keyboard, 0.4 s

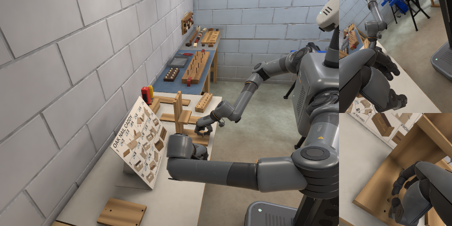R 120 861 1008, -5 100 4, -96 -6 26, 0, tips 17 34 107, 24 53 109, 6 45 63, -13 42 56. L 55 659 582, -1 100 1, -48 0 -88, 42, tips 17 -18 123, 26 -76 124, 6 -76 124, -15 -76 121. Base. Camera 892, -5 57 82, 100 8 0

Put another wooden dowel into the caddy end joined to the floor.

R> f5 w1 thumb -1 -3 1 index 0 3 2
